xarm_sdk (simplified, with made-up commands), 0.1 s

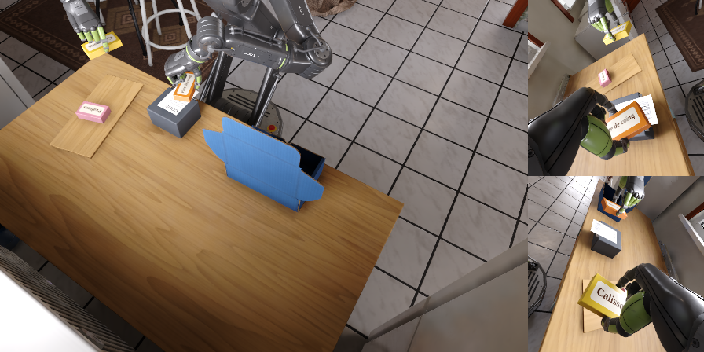R 396 -176 158, 0 1 -100, 34 94 1, 35, tips 15 12 124, 15 79 125, 6 45 63, -10 42 56, -22 42 51. L 397 167 160, 0 0 -100, -34 94 0, 28, tips 15 -17 124, 16 -76 125, 7 -45 63, -10 -43 56, -22 -42 51. Base. Camera 934 767 918, -44 -27 -85, -53 85 0
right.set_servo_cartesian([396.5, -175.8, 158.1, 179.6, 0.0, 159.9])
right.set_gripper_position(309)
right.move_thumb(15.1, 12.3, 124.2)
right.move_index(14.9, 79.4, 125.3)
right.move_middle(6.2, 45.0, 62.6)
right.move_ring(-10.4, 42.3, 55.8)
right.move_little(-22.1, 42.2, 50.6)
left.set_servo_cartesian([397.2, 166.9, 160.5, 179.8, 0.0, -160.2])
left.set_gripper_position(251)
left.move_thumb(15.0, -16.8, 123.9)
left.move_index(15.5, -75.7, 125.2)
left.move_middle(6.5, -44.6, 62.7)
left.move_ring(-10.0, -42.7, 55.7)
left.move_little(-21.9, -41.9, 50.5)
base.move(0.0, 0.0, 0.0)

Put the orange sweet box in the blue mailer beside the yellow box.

right.set_servo_cartesian([396.9, -174.4, 158.5, 179.7, 0.1, 159.9])
right.set_gripper_position(177)
right.move_thumb(15.4, 25.9, 123.3)
right.move_index(16.1, 66.1, 123.4)
right.move_middle(6.2, 45.0, 62.5)
right.move_ring(-10.6, 42.5, 55.7)
right.move_little(-21.5, 41.8, 50.8)
left.set_servo_cartesian([397.7, 168.2, 160.4, 179.9, 0.0, -160.2])
left.set_gripper_position(119)
left.move_thumb(15.9, -30.0, 121.9)
left.move_index(16.3, -62.9, 123.1)
left.move_middle(6.5, -44.7, 62.7)
left.move_ring(-10.1, -43.0, 55.6)
left.move_little(-21.5, -41.9, 50.4)
base.move(-1.0, 52.9, 0.2)
